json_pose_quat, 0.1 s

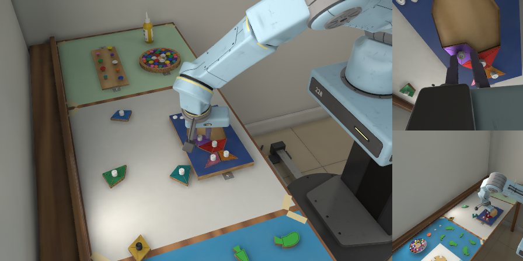R 539 -40 39, -8 -22 -97, -95 31 1, 22. Base. Camera 774 637 690, -24 -71 -67, -94 33 -1
{"arm": {"position": [0.539, -0.040, 0.039], "rotation": [0.099, 0.586, -0.802, 0.067], "gripper": 0.022}, "base": [0.000, 0.000, 0.000]}

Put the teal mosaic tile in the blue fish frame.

{"arm": {"position": [0.545, -0.033, 0.054], "rotation": [0.091, 0.600, -0.792, 0.064]}}
